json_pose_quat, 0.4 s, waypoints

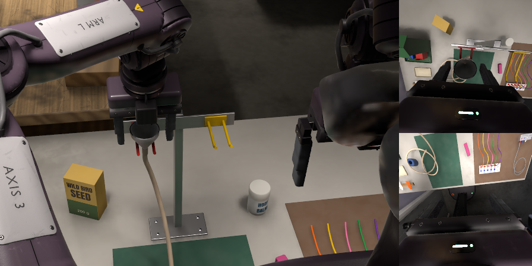R 363 -98 449, 0 0 -100, 0 -100 0, 110. L 608 144 318, 17 1 -98, 3 -100 0, 70. Camera -122 167 960, 74 -12 -66, -13 -99 3
{"right": {"position": [0.363, -0.098, 0.449], "rotation": [0.000, 1.000, 0.000, -0.001], "gripper": 0.110}, "left": {"position": [0.608, 0.144, 0.318], "rotation": [0.002, -0.996, -0.013, -0.087], "gripper": 0.070}}

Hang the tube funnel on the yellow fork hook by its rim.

{"left": {"gripper": 0.024}}
